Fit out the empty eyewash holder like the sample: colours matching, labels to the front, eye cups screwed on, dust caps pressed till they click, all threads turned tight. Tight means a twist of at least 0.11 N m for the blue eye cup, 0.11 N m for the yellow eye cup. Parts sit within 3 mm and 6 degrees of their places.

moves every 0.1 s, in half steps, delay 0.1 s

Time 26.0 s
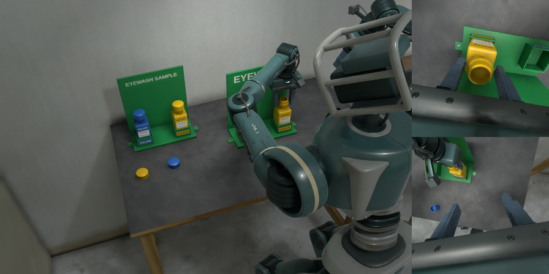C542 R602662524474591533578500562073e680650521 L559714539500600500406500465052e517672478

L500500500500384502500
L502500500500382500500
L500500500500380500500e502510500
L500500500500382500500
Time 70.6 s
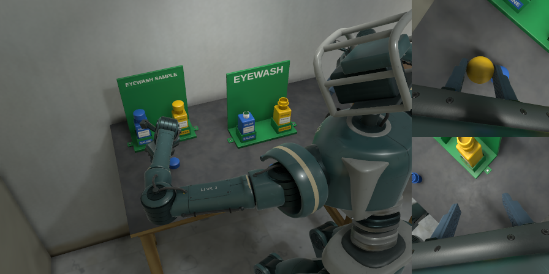C542 R596695531460591512528500596073e689671518 L445730492472591532576501565043e460681399

L598472533500522498500e499496534
L598472533500524498500e501498540
L598472533500526500500e502494547
L599472532500526500500
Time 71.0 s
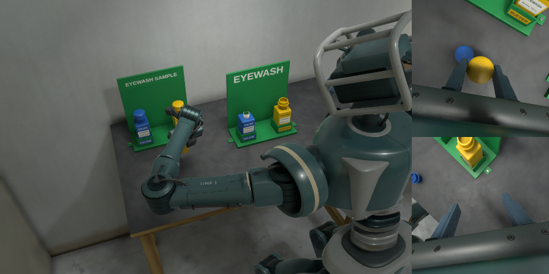C542 R595695531459591512528500596073e689670518 L466724499478591536586500551043e460679406

L599470532500526500500
L598472533500526498500
L598472533500528498500
L598472533500528500500
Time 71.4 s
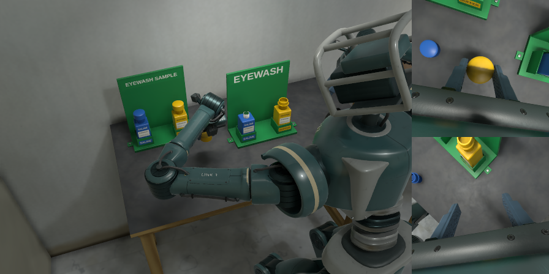C542 R596695531460591512528500596073e689670518 L487718506485591540594500534043e461678418

L601474532500526500500
L601474532500526498500
L600476534500526498500e531484573
L600476534500526500500
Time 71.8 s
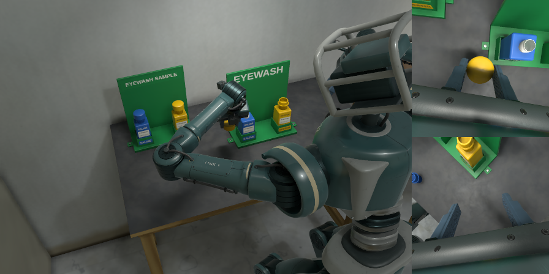C542 R596695531460591512528500596073e689670518 L509712513494591542599500514043e465677433

L600478534502524500500
L601478532502524498500
L601478532500522498500
L601480532500522500500
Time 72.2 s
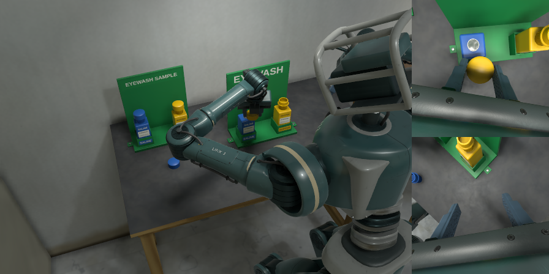C542 R596695531460591512528500596073e689669518 L531707520501591542600500496043e474674449

L595482531500520500500
L585482528502516500500
L566486521502512498500
L546490514
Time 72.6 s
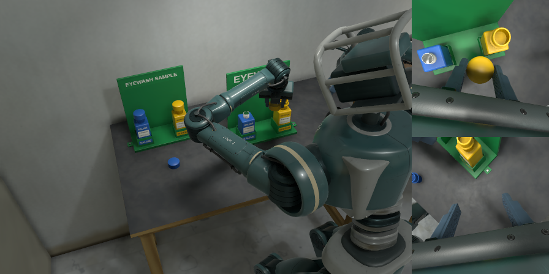C542 R596695531460591512528500596073e689669518 L551703526507591541598501482043e486671462

L523496507500504500500
L508498503500502500500
hold
hold
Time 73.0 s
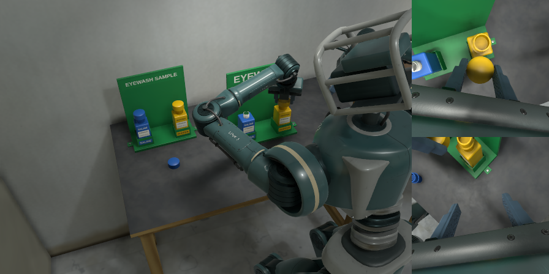C542 R596695531460591512528500596073e689669518 L557702528509591541598500478043e491670466

L502504516
L503508535
L506510545
L506510545
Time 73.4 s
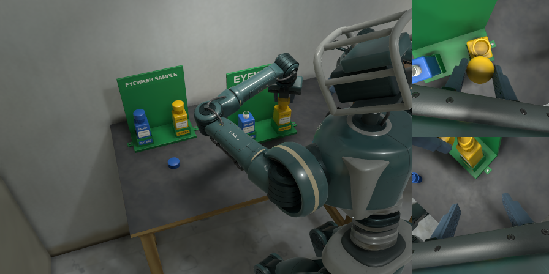C542 R596695531460591512528500596073e689669518 L558703532509591541598500478043e493670467

L507510539
L504506531
L502502516
L501500504
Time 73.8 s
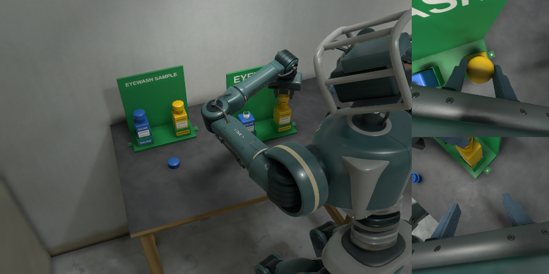C542 R596695531460591512528500596073e689669518 L559705540509591541598500478043e498671470

hold
hold
L500504500
L500508500
L500510500
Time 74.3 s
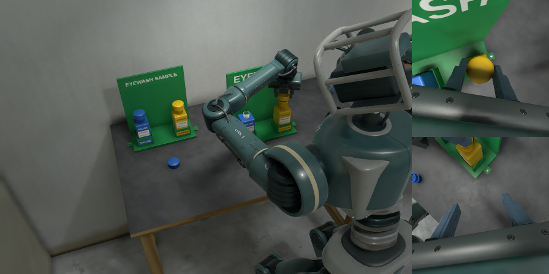C542 R596695531459591512528500596073e689669518 L559705541509591541598500478043e498671471

L500510500
L500512500
L500512500
L498512500
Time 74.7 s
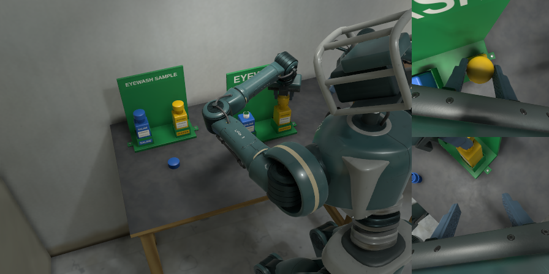C542 R596695531459591512528500596073e689669518 L559707541509591541598500478043e498672471

L498516500
L500514500
L500512500
L500512500
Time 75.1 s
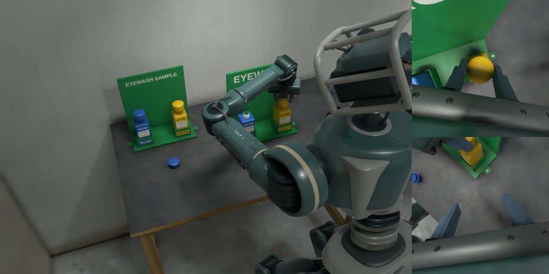C542 R596695531459591512528500596073e689669518 L559710541509591541598500478043e497674470

L500516500
L500520500
L500524500
L498528500
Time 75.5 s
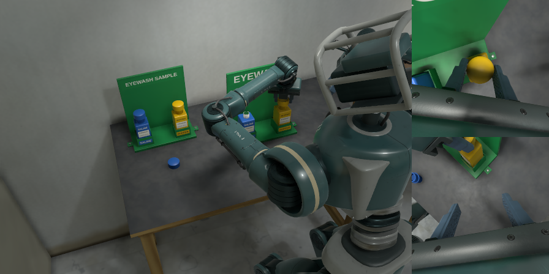C542 R596695531459591512528500596073e689669518 L559710541509590542598501478043e497674470

L498534500
L500502502500500500500
L500502502496500499500
L500502502
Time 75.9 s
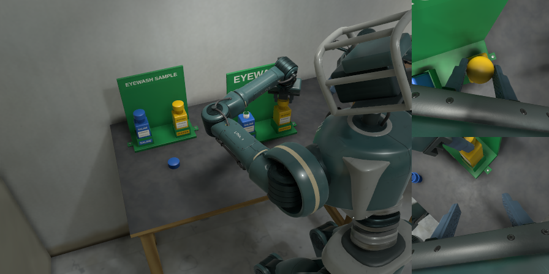C542 R596695531459591512528500596073e689669518 L559710541509590543598501478043e497674470

hold
hold
hold
L500502500498500500523
hold
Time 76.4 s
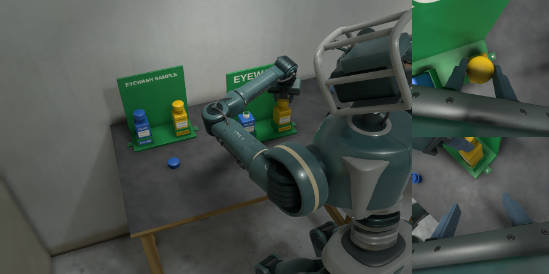C542 R596695531459591512528500596073e689669518 L559710541509590542598500478043e497674470

hold
hold
hold
hold
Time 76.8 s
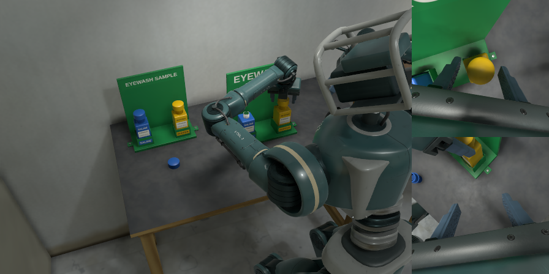C542 R596695531459591512528500596073e689669518 L559710541509591541598500478066e497674470

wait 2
R484510484498496498495 L496480487
R464522465499492494500 L487462474500498500503
R447534446497486490500 L461464460500494500500
R436540435498482486500 L436482453500492500500
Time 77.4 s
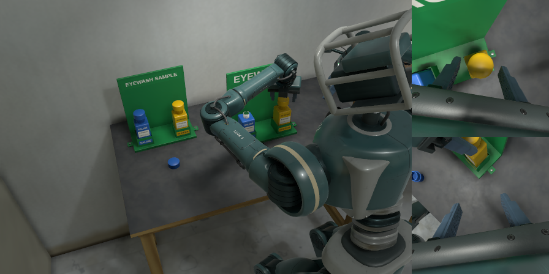C542 R592697527461591511525500597068e685670521 L558706538509590542598500478066e495672469

R431544428496478483500 L418500451500490500500
R429544426496474481500e379502558 L408514451498488500500
R431542430498474482500e373500547 L405522455498486500500
R429542428500474482500e364500536 L405526455498486502500
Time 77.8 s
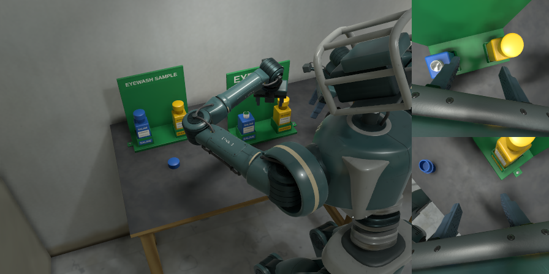C542 R578706512471596503510500600068e664671534 L542705528506590542599500486069e482672458

R429544428501474480500 L405526457500486502500
R429542430501472480500 L405524457500484500500
R429542430500474482500 L405524457500484500500
R431542430502476484500 L407526457498484500500
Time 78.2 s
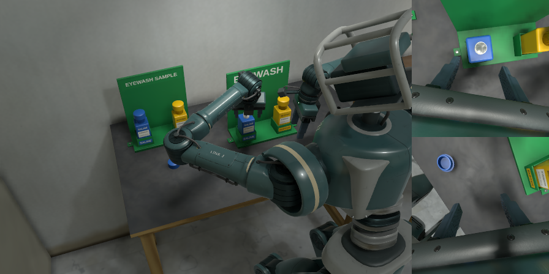C542 R563715497486599499490499599068e633671539 L521710519501590543600500497069e470676442

R434540433502478486500 L407524459498484500500
R440538437502480486500 L405524457500484500500
R452528453501486490500 L407524457500484502500
R466520467503492496500 L405524457500484502500
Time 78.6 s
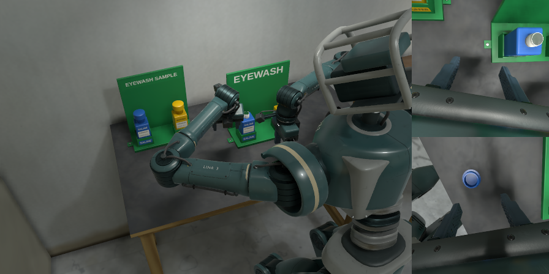C542 R549724483498600499474500597068e606674534 L501716510497591542600500509069e463679424

R482510483 L407524459500486500500
R495502495500498500500 L405526457500486500500
L405524457500486500500
R500500500 L407524457500486500500
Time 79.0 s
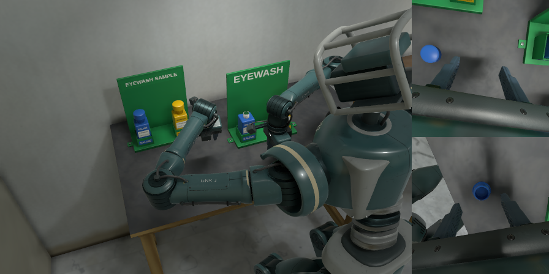C542 R544727478500600501470499595068e599675530 L481721500492590542598500519069e460680407

R500500500 L413522460500488500500
L418522463500490502500
L437516471500492502500
L458510480
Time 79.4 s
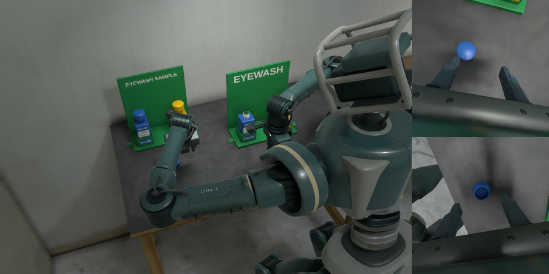C542 R544727478500600500470500595068e599675530 L462726492488590541596500528069e460680394

L479506491500498500500
hold
hold
L500500500
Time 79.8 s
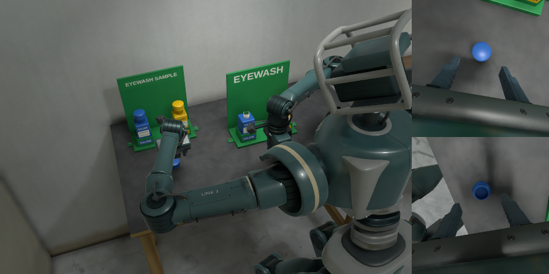C542 R544727478500600500470500595068e599675530 L456727489487590541595500530069e461679392

R500502500
R500518500
R502536502
R501552504
R501558504
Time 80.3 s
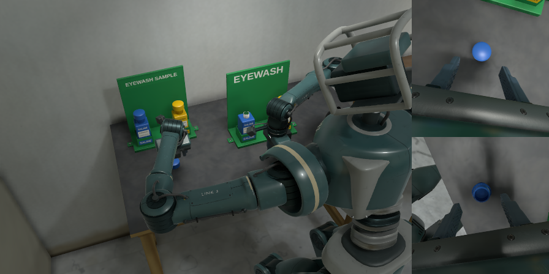C542 R544731479500600500470500595068e599677530 L456727489487590541595500530069e461679392

R502554502
R502546502
R500536500
R500528500
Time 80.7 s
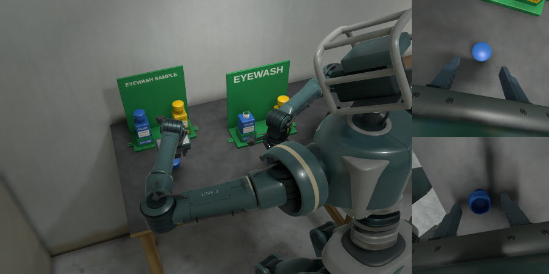C542 R544742479500600500470500595068e600683530 L456727489487590541595500530069e461679392

R500516500
hold
hold
R500498500500502500469
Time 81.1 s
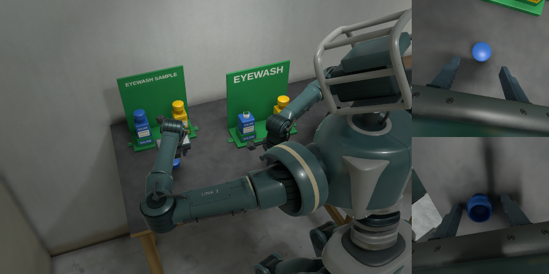C542 R544746479500600500470500595068e600685530 L456727489487590541595500530069e461679392

hold
R500500500
hold
hold
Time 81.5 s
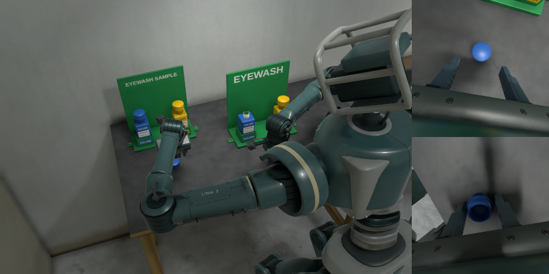C542 R544746479500600500470500596045e600685530 L456727489487590541595500530069e461679392

hold
hold
R500500500500500500494
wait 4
R497478504
R494452511500494500500
R486438532500472500500
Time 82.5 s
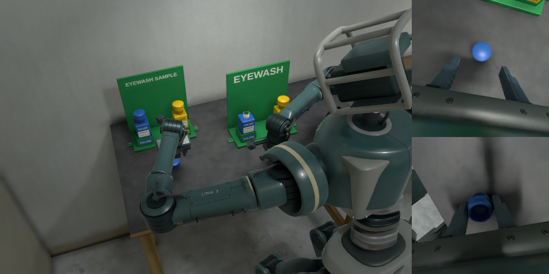C542 R544744480500600500470500596041e600684530 L456727489487590541595500530069e461679392

R477434551498446500500
R474440559498428500500
R474450559500420502500
R474456557500416502500
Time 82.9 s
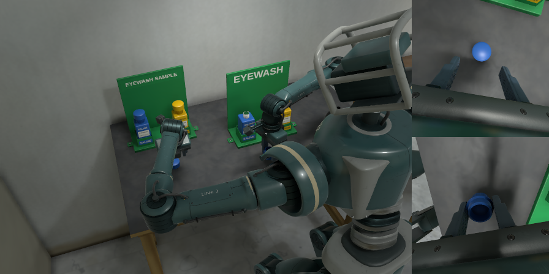C542 R540731489500600500440500580041e602676532 L456727489487590541595500530069e461679392

R474458555500416500500
R477460553500416500500
R477460551500416502500
R477462551500416502500
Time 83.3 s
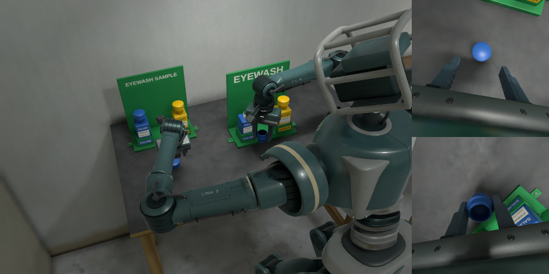C542 R535721501500600500405500530041e603671532 L456727489487590541595500530069e461679392

R477460553500414500500
R475460553500414500500
R474458555500416502500
R474456557500420502500
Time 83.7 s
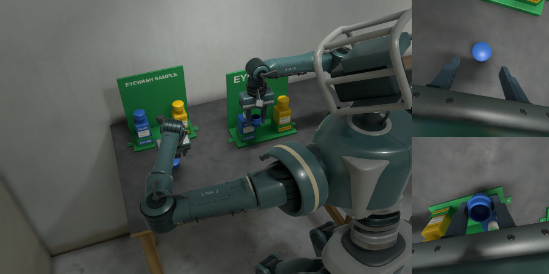C542 R530713512500600499405500469041e602667532 L456727489487590541595500530069e461679392

R476458557502428502500
R480466546502444500500
R486474532502462500500
R492486517500480500500
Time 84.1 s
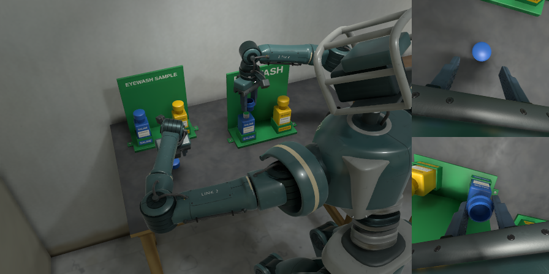C542 R525704524500600500432500426041e599662530 L456727489487590541595500530069e461679392

R497496506
hold
hold
R500502500
R500508502
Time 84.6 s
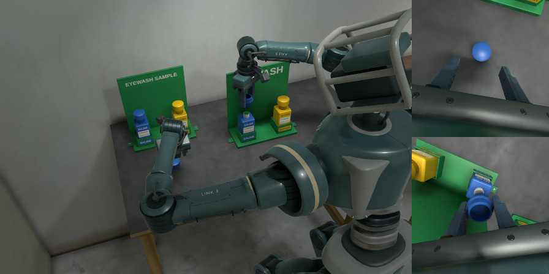C542 R523703526500600500439500421041e598661529 L456727489487590541595500530069e461679392

R499512504
R499512504
R500510502
R500510502
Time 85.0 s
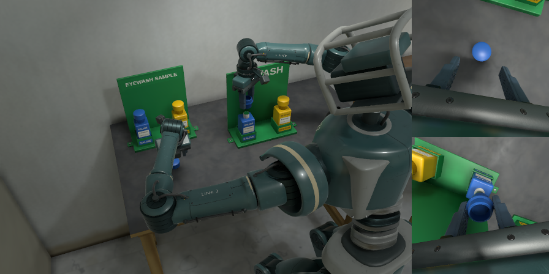C542 R523705527500600500439500421041e598662529 L456727489487590541595500530069e461679392

R498512502
R498512502
R500512502
R499512504
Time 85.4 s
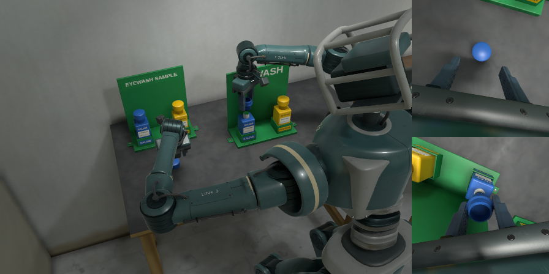C542 R523707527500600500439500421041e598664529 L456727489487590541595500530069e461679392

R499512504
R500510502
R500510502
R499510504
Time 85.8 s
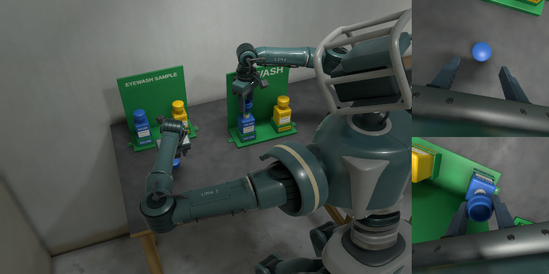C542 R523710528500600500439500421041e598665529 L456727489487590541595500530069e461679392

R499512504
R500512502
R500512500
R498512500
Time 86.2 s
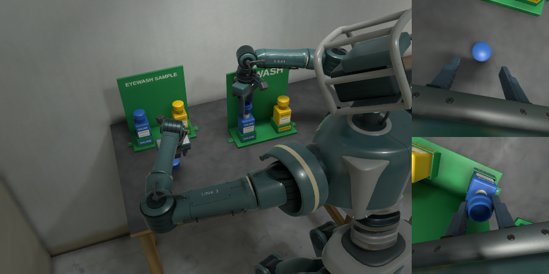C542 R523712528500600500439500421041e598666529 L456727489487590541595500530069e461679392

R500512500
R500510500
R500510500
R500512500
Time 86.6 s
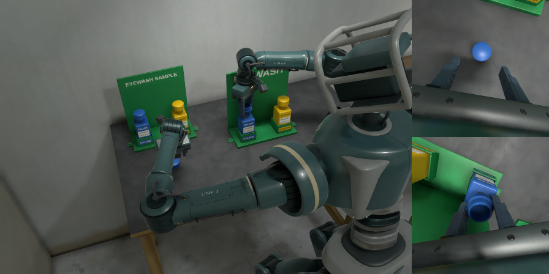C542 R523714528500600500439500421041e598667530 L456727489487590541595500530069e461679392

R500512500
R500512500
R500512500
R500500500
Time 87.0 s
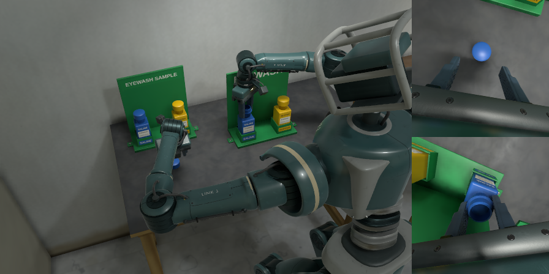C542 R523716528500600500439500421041e598668530 L456727489487590541595500530069e461679392

hold
hold
hold
hold
hold
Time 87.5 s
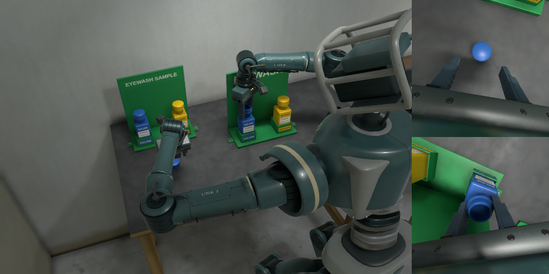C542 R523716528500600500439500421041e598668530 L456727489487590541595500530069e461679392

R500500500500524500500
R500500500500554500500
R500500500500582500500
R500500500500600500500
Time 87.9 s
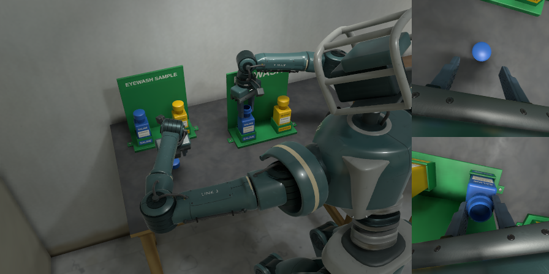C542 R523716528500600500420500439041e598668530 L456727489487590541595500530069e461679392

R500500500500608500500
R500500502500612500500
R498500502500612500500
R498500502500612500500
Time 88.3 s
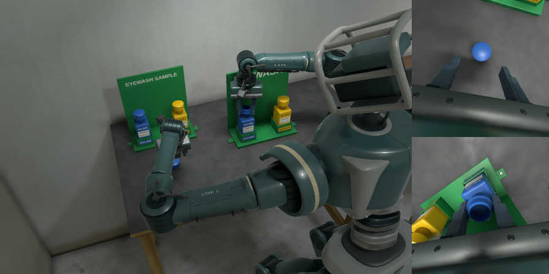C542 R523716528500600500401500515041e598668530 L456727489487590541595500530069e461679392

R498500500500610500500
R500500500502612500500
R498502500502614500500
R498500502500608500500
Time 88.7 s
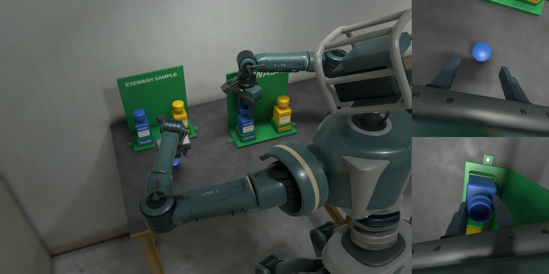C542 R523716528500600500444500583041e598668530 L456727489487590541595500530069e461679392

R498500502500590500500
R500502502502564500511
R500502502502514500500
R500500502500460500500
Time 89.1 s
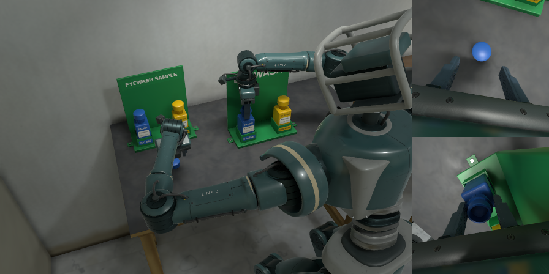C542 R523716528500600500497500600050e598668530 L456727489487590541595500530069e461679392

R500500500500418500500
R500500498500396502500
R500500498500386502500
R500500500500384502500
